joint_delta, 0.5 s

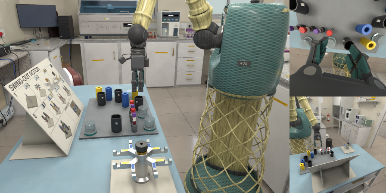R joints 157 16 -19 127 -14 -27 57, 540 -428 151, 1 0 -100, -92 -38 -1, 62. Torso joints 679. Camera 1387 5 475, -84 -40 -37, -43 90 1

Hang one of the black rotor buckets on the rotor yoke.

R486529464536446556441500
